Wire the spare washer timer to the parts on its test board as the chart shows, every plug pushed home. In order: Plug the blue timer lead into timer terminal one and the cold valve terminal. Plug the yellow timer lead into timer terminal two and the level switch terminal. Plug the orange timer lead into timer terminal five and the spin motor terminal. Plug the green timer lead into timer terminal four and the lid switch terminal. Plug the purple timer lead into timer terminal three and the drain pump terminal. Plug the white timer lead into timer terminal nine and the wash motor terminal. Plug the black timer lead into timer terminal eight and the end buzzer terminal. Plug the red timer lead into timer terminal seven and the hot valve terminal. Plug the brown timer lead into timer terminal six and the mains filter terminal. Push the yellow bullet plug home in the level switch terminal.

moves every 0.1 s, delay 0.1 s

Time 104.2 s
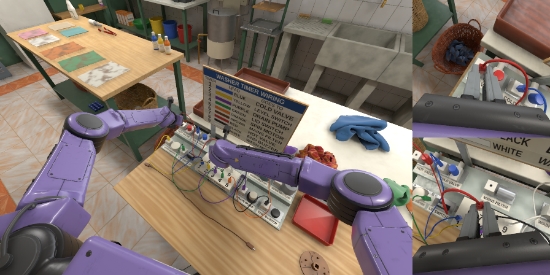C550 R514661367503578562600500495012e576588284 L464669424518574565597500474012e423584322

R499541503 L504508509
R498537496 L503509509
R498530492 L502508507
R497524491 L501508504
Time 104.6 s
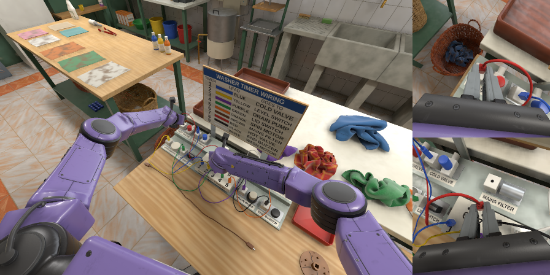C550 R514676369503578563600500495012e570598283 L465672427518574565597500474012e429589323

R498517493 L501506502
R498512495 L501505501
R499507497
L500502500
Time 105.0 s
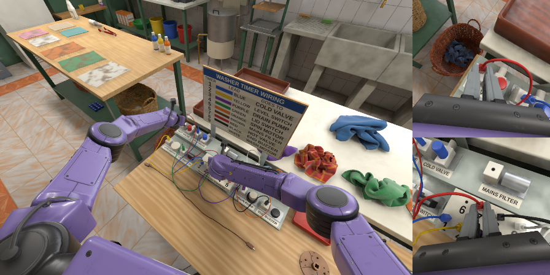C550 R513682367503577563600500496012e568601282 L465674428518574565597500474012e432593323

hold
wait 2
R500501500 L500501500
R500503500 L500503500
R500505500 L500505500
